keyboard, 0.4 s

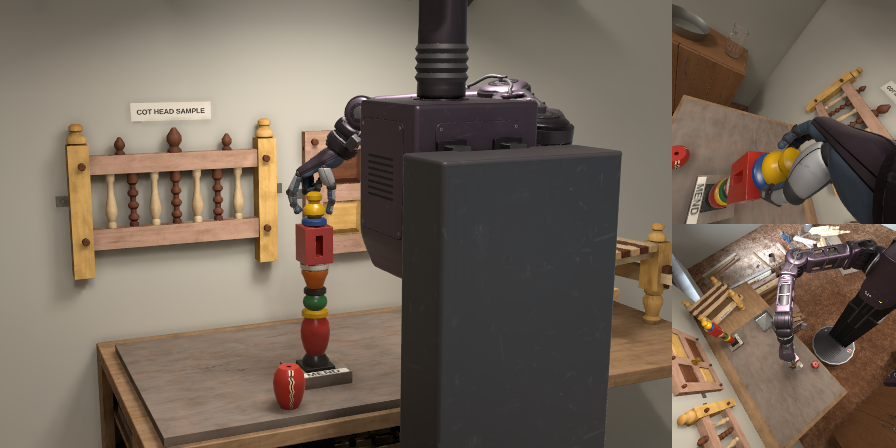R -44 276 1623, 0 100 0, -98 0 21, 47, tips 13 9 105, 20 68 105, 5 69 105, -8 34 54, -18 32 49. Base. Camera 631, 0 19 98, 100 0 0

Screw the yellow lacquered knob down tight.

> s1 q27 x13 thumb 0 8 -1 index 0 -5 0 middle 0 -5 -1
